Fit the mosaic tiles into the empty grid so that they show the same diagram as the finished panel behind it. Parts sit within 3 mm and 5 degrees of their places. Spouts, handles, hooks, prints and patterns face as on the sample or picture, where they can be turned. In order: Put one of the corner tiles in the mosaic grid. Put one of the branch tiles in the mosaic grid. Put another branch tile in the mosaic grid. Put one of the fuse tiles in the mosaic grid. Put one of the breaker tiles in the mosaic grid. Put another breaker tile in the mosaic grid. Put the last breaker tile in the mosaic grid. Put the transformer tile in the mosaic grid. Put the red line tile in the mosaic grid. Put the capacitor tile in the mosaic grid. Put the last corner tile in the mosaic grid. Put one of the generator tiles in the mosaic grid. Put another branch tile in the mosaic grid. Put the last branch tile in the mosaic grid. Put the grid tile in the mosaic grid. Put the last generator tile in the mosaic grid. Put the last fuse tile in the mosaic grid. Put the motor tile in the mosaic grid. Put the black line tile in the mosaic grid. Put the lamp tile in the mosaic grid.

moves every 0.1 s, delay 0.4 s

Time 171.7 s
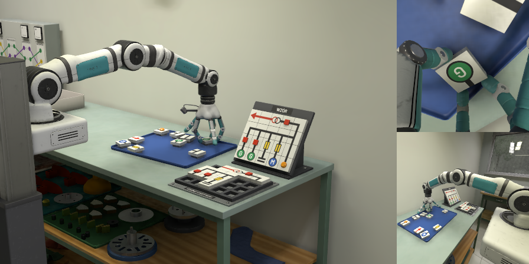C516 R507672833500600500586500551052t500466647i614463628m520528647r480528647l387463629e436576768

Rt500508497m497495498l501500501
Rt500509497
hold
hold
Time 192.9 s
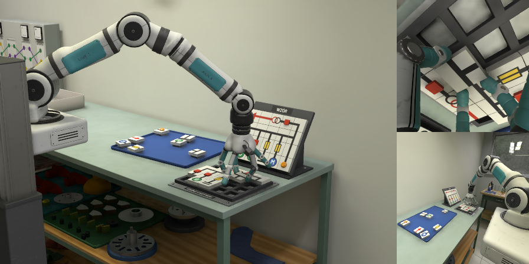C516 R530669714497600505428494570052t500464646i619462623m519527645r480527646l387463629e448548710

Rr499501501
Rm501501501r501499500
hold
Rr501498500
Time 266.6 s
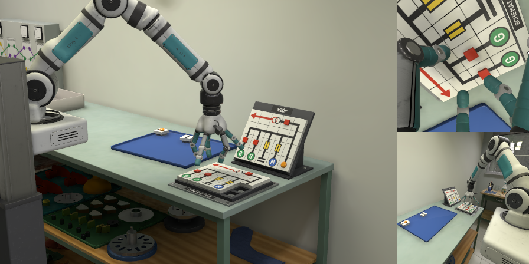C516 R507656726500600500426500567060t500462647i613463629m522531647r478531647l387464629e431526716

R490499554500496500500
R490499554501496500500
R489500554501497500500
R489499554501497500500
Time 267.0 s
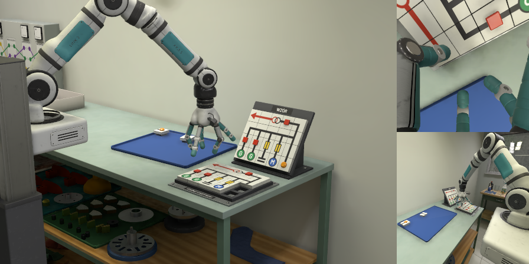C516 R502655750500600500422500563060t500462647i613463629m522531647r478531647l387464629e429526726

R489499554501496500500
R490499554501496500500
R490499554500497500500
R490499554500497500500
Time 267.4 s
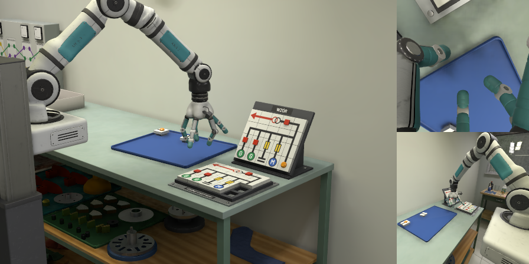C516 R498655774500600500419500559060t500462647i613463629m522531647r478531647l387464629e427528737

R489500553501496500500
R489499553501496500500
R490499553501497500500
R490501553501497500500
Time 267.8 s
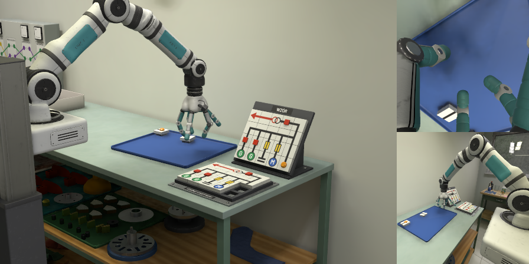C516 R494655798500600499416501554060t500462647i613463629m522531647r478531647l387464629e426533748

R490504552501497500500
R491511549
R492519541500499500500
R495522524
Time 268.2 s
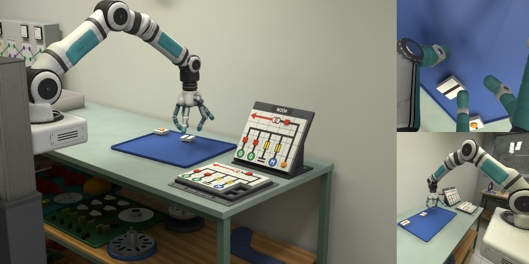C516 R489655822500600500413500550060t500462647i613463629m522531647r478531647l387464629e425541759

R499518507
R501509499
R500502498
hold
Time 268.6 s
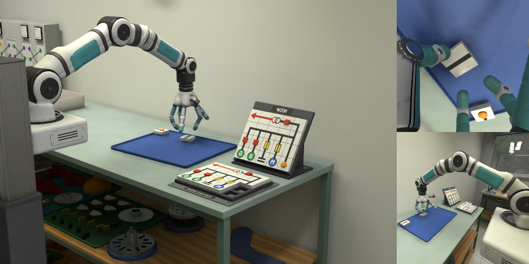C516 R485662842500600499412500547060t500462647i613463629m522531647r478531647l387464629e424555771

hold
R500499498
hold
R501502498501500500500
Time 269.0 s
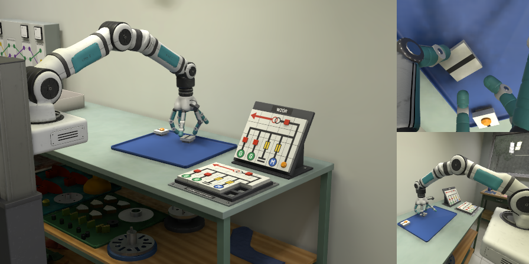C516 R485666843500600499412500547060t500462647i613463629m522531647r478531647l387464629e425560773

R501508499501499500500
R501512499
R501511499
R500509499
R500505499
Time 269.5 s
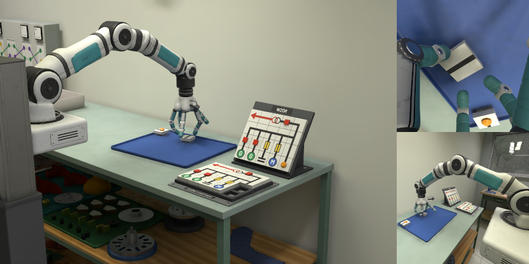C516 R485667843500600500412500547060t500462647i613463629m522531647r478531647l387464629e425560773

hold
R500500498
hold
hold
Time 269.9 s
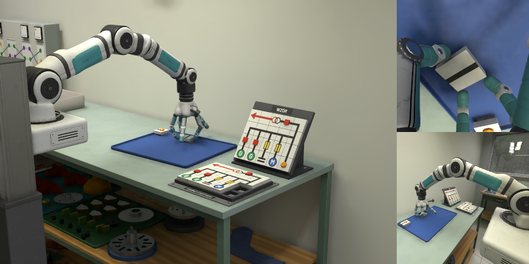C516 R486672843500600500411500546060t500462647i613463629m522531647r478531647l387464629e426563773

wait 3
R501498498
R501498497
hold
hold
R500499499
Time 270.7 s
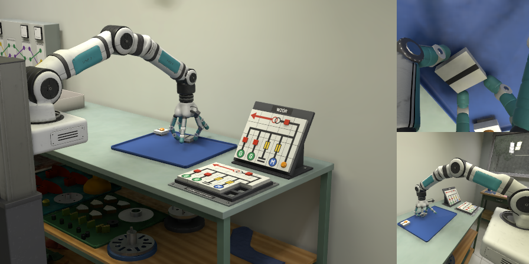C516 R486672843500600500411500546060t500462647i613463629m522531647r478531647l387464629e426563773

Rt500505500i504499495m497496500r503495500l501500500
hold
Ri504499495r503496500l501500500
Rt500502500i505498494
Rt500504499m498497499r502497499
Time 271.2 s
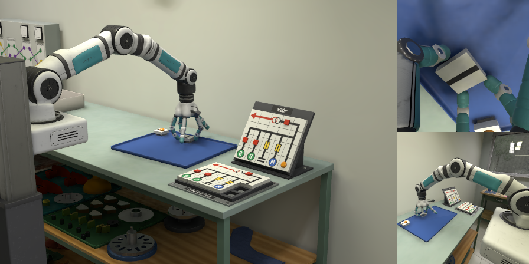C516 R486672843500600500411500546060t500462647i613463629m522531647r478531647l387464629e426563773

Rt500505499m497496499r503496499
Rt500506498m497494498
Rt500507498m496494498r504495499
Rt500508497m497493498
Rr503494498
hold
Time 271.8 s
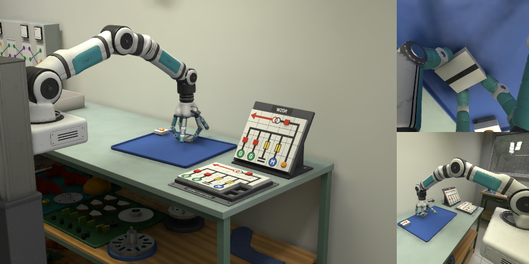C516 R486672843500600500411500546051t500466647i614463627m519527647r481527647l389464629e426563773

hold
R500491498
R500481497
R501467491
R502459482500501500500
R505462468
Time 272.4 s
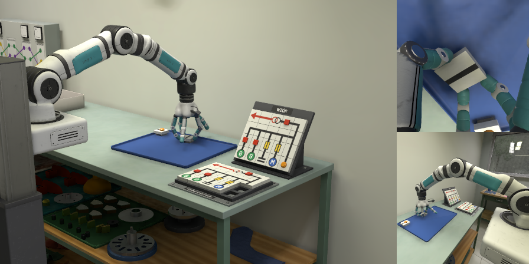C516 R486672843500600500411500546049t500467647i614463627m519526647r482527647l389464629e426563773

R507474455500502501500
R509487448501503501500
R509494446501503501500
R510498445500503501500
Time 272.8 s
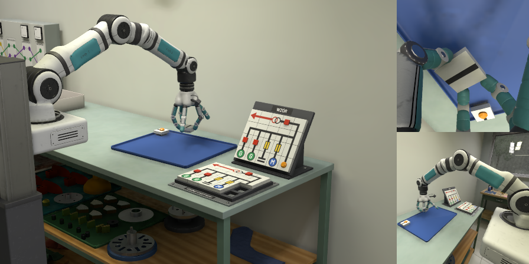C516 R487658838500600501412500547049t500467647i614463627m519526647r482527647l389464629e425553769

R511499445500503501500
R511499445500503501500
R512499445500503500500
R513500446500503500500
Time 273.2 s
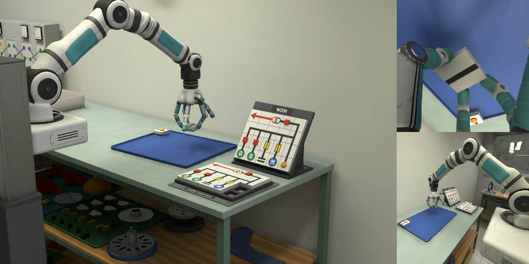C516 R491653815499600502414498551049t500467647i614463627m519526647r482527647l389464629e424539758

R513500446500503501500
R514499446500503501500
R514499446500503501500
R515499447500503500500
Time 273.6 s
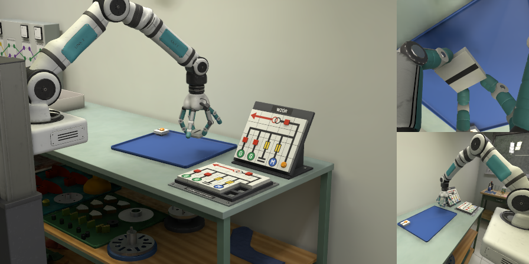C516 R496653792499600503416497555049t500467647i614463627m519526647r482527647l389464629e426532746

R516499447500504500500
R516500447500504501500
R516500447500503501500
R517499448500503500500
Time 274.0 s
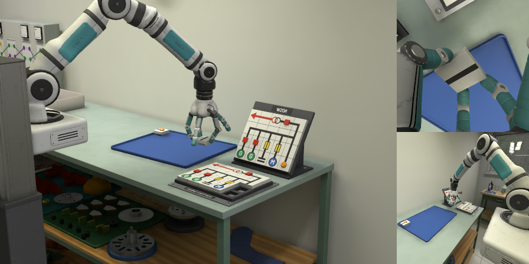C516 R503653768497600504419496558049t500467647i614463627m519526647r482527647l389464629e429529736

R518499448500503500500
R519499449500503500500
R519500449500503501500
R519500449499503501500
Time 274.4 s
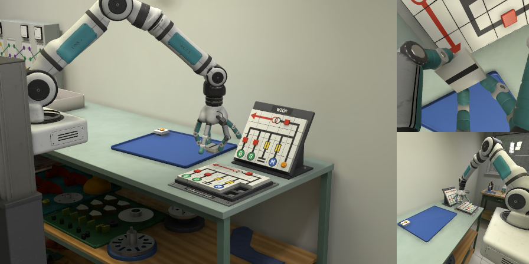C516 R510653745496600504422494563049t500467647i614463627m519526647r482527647l389464629e432529725

R520500449499503500500
R520503450500503500500
R520509452500503500500
R517520459500502500500
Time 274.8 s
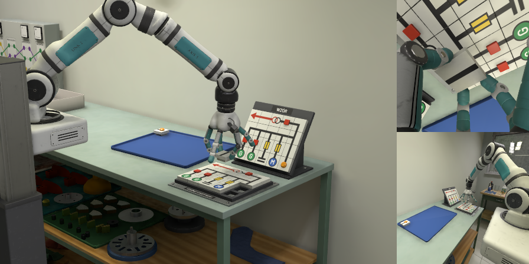C516 R519653723495600505425493566049t500467647i614463627m519526647r482527647l389464629e437532715

R513528469
R507527483
R502520495
R498510500
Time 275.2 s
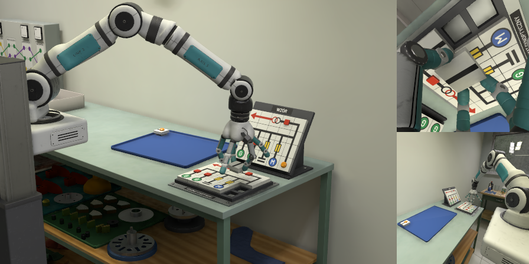C516 R528656702495600506428493569049t500467647i614463627m519526647r482527647l389464629e443540706

hold
hold
hold
hold
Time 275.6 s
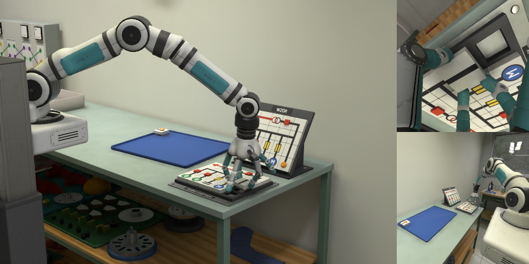C516 R531667695495600506429492569049t500467647i614463627m519526647r482527647l389464629e449550701

hold
R499498501
R498498502
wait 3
R497498500500501500500
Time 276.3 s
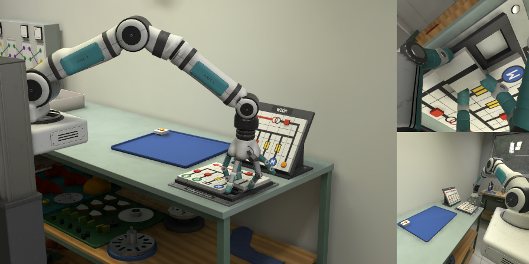C516 R531668696495600505429493570049t500467647i614463627m519526647r482527647l389464629e449550701

R496499501499501500500
R497501501
R498503500
hold
Rt500501500m500500499r499500500
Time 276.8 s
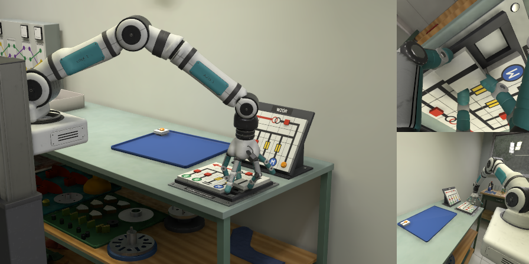C516 R531667696495600505429493570049t500467647i614463627m519526647r482527647l389464629e449549701

R498501500t500501499r498500499
Rt500502499r497499499
Ri503499496r498499500
Rt500501500i501500499r500500501
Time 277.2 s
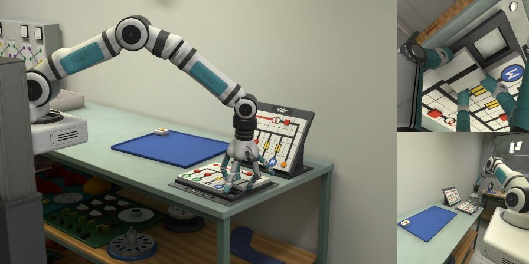C516 R530668696495600505429493570049t500467647i614463627m519526647r482527647l389464629e449549702

Rt500500501i501500500m500500501
Rt500499500m501501501r500501501
hold
Rt500499499m502502500r499502500
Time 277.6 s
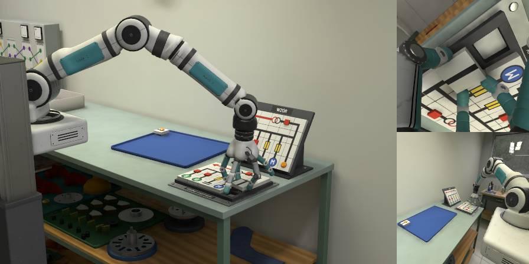C516 R530669696495600505429493570051t500466647i614463627m519527646r481527646l389464629e449549702

Rt500497499m503504500r498504500
Rt500494499i500500501m506507500r495508500
Rt500496500i499500501m506508501r494508501l499500500
Ri498501502m505507501r494507501
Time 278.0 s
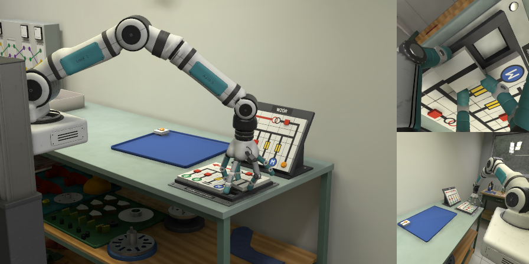C516 R530668696495600505429493570052t500464647i614463627m519527646r481527646l389464629e449549702

Rr495505501
Ri501500499
Ri503499497
Rr498502501
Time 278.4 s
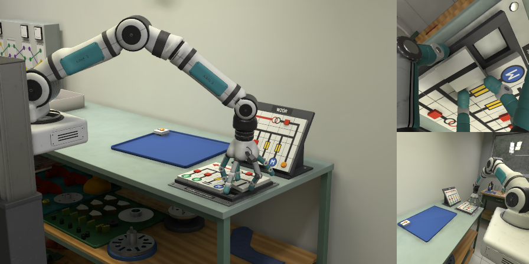C516 R530669696495600505429493570063t500459646i615463627m523532646r478532646l388464629e449549702

Rt500501500m501501501r498501501
R499498500t500502500i502499498m500500501r499500501
R499489500t500506500m497496500r502497500
R499480499t500508500m495493500r505493500
R498484500497501497500t500510500i501500499m493491500r507491500
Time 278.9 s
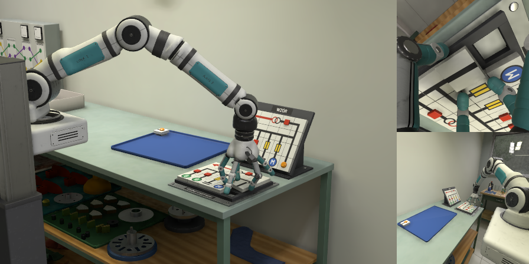C516 R530668696495600505429493570069t500459647i611464631m526535647r475535646l388464629e449549702

R497494502495501495500t500511500m493490500r508490500
R498499503497500496500m493490500r508490500
R499500501t500505499m496494499
Rt500504499m496495499r504495499
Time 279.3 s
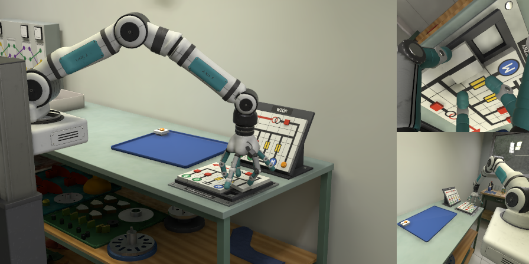C516 R530664696496600504429494570058t500466647i612463630m522531647r477531647l388464629e448547702

R499501500m498497498r502497498
R499501500t500512495i499500500m493491495r506491495l503501503
R498501500t500501500i502499498m499498500r501498500l499500500
R498502500t500504498i501499499m498497499r502496499l501500501
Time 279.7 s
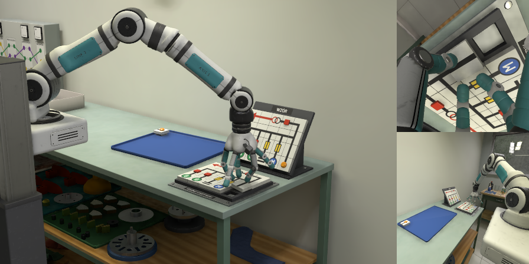C516 R530664696500600500429500571035t500476646i611464631m515521647r485521647l388464629e446544703

R499503500t500510494i499500500m494492495r506492495l505501504
R499506500t500497501i502499498m501502501r499502501l499499499
R499508500t500492504m503504503r497505503
R498512500i503499497l497499497
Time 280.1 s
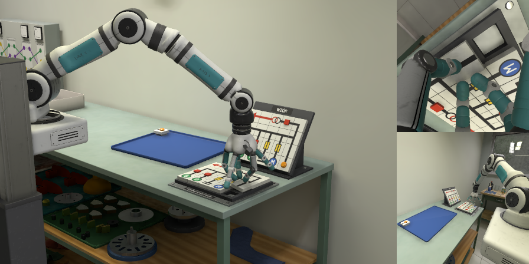C516 R530664696500600500429500571022t500482644i610464632m512516645r489516645l388464630e446544703

R498515500i501500499m503503503
R498513500t500496503m503503503r497504503
Rt500495503m503504503r496504503
Rm504504503
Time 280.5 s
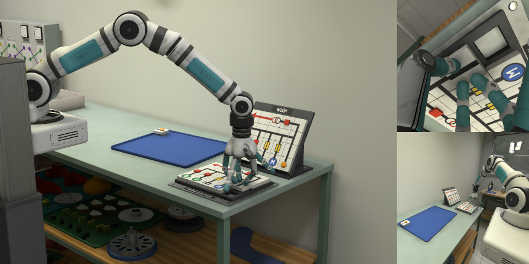C516 R530667696500600500429500571021t500482644i612463630m511515645r490515645l388463629e447546703

Rt500494503m504505503r496505503
R498510500t500491504m506507504r494507504
R498503500t500486504m509511504r491511504
R498494501t500480504m512515504r487516504
R495479507t500477502m514518502r486519502
R492465516t500488499m510514499r490514499
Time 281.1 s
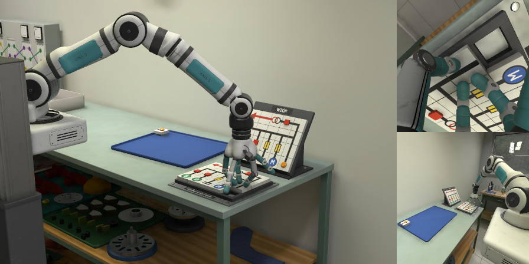C516 R530668696501600500429500571022t500481645i613463629m511516645r489516645l387463629e448547703

R486468531t500498498m502504498r498504498
R481481543t500503499m498499499r502498499
R479491549500499500500m497497500
R479496550t500502500r502497500
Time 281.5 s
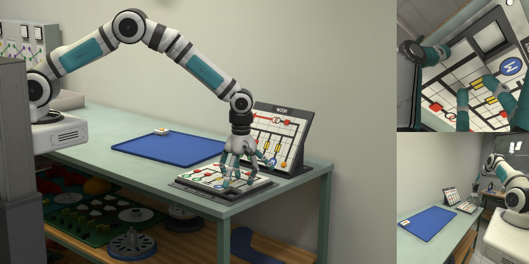C516 R530663698500600500429500571063t500460648i613463629m523531648r477532648l387463629e446544704

R479498549
R478499549
R478499549
R479499549500499500500
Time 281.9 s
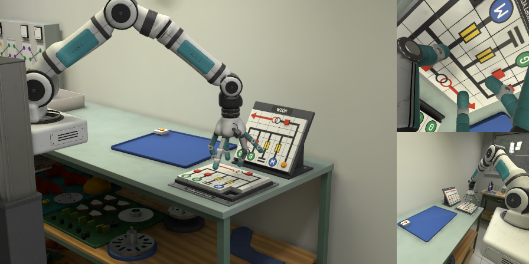C516 R522656717500600500429500570063t500461647i613463629m523532647r477532647l387463629e439534712

R479499549
R479499550
R479499549
R479499549
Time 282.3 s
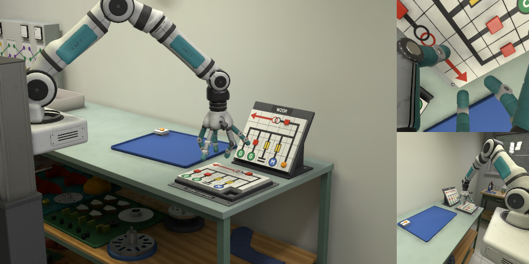C516 R513655739500600500429500570061t500462647i613463629m523532647r478531647l387463629e434530721

R479499549501499501500
R479499549
R479500548
R479500549
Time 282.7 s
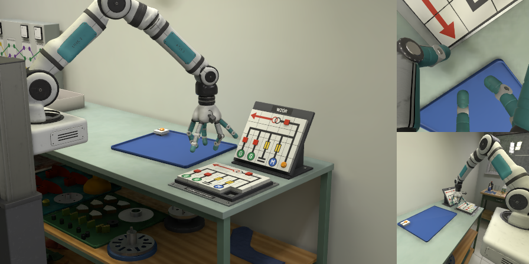C516 R504655761501600499428501570061t500462647i613463629m523532647r478531647l387463629e430528731

R480499549500499500500
R480499549
R479499548
R479499548
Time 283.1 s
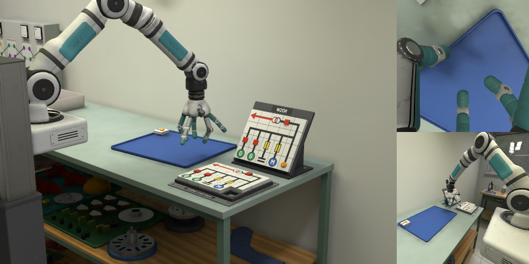C516 R494656782500600500428500569061t500462647i613463629m523532647r478531647l387463629e426529741

R480499548501499500500
R480499548
R480499549
R479499549
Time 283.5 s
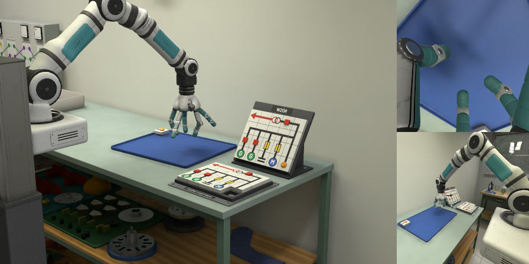C516 R486655804500600499427501569061t500462647i613463629m523532647r478531647l387463629e423532751

R479499548
R480499548501499500500
R480499548
R480499548
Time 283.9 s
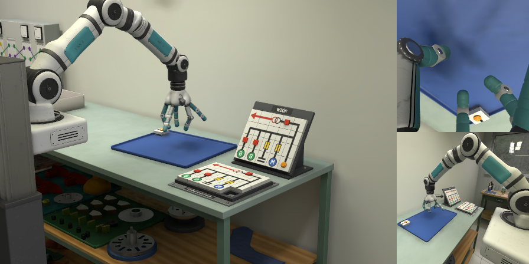C516 R477656826500600499427501568061t500462647i613463629m523532647r478531647l387463629e419537761

R480501548
R480505547
R482512542
R485519535
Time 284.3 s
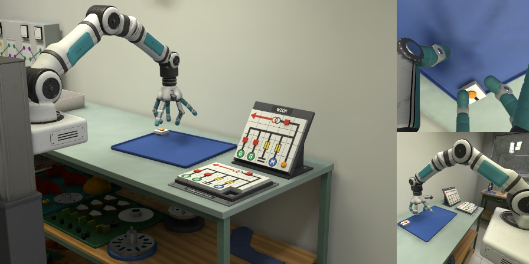C516 R467655848500600499426500567061t500462647i613463629m523532647r478531647l387463629e416546771

R492521520
R497518506
R500509499
hold
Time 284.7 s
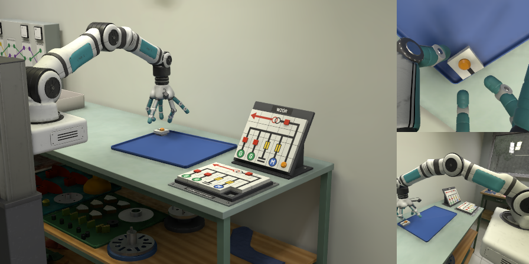C516 R459660868500600499426501567061t500462647i613463629m523532647r478531647l387463629e412561782

hold
hold
hold
R501499497
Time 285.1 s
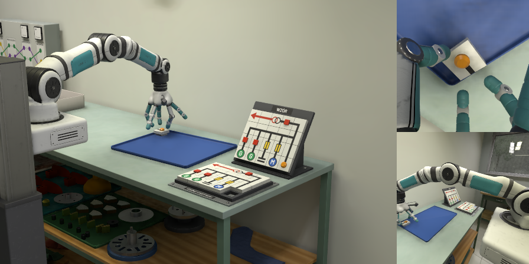C516 R458666871500600500426500567061t500462647i613463629m523532647r478531647l387463629e412571786

R501499496
hold
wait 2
R499503498500499500500
R497508497
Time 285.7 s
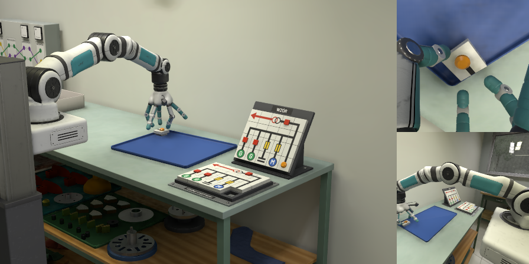C516 R458666871500600500426500567061t500462647i613463629m523532647r478531647l387463629e412571786

R498511497
R499510498
R500507498
R500503499
R500501499
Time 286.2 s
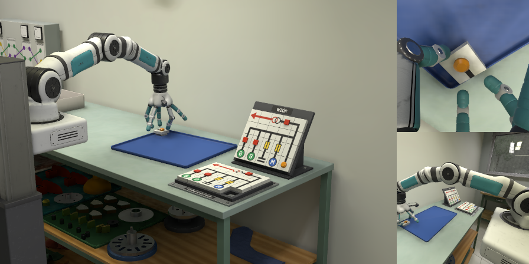C516 R457668871500600500425500567061t500462647i613463629m523532647r478531647l387463629e412571786

hold
hold
Rt500506500i501500499m496494500r504494500l501501500
Rm494491500r506492500
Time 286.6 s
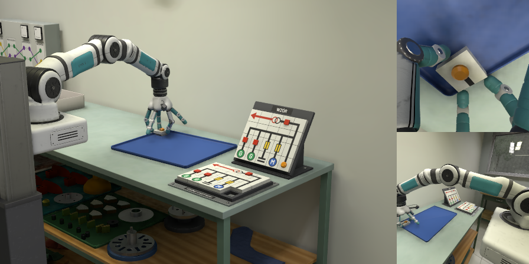C516 R457672871500600500425500567061t500462647i613463629m523532647r478531647l387463629e412573786

R500499498t500504500m494491500r506492500
Rt500503500m494490499r507492499
Rt500505498i499500500m495492497
Rt500508497m497494496r503495497l499499499
hold
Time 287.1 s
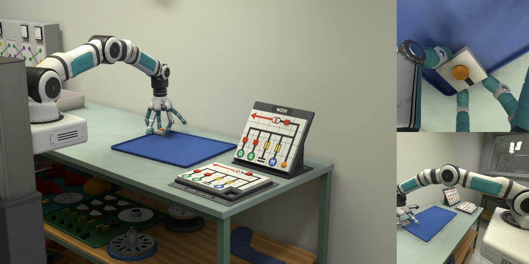C516 R457672871500600500425500567052t500466647i613463629m520528647r480527647l389464630e412573786

hold
hold
hold
R499490498
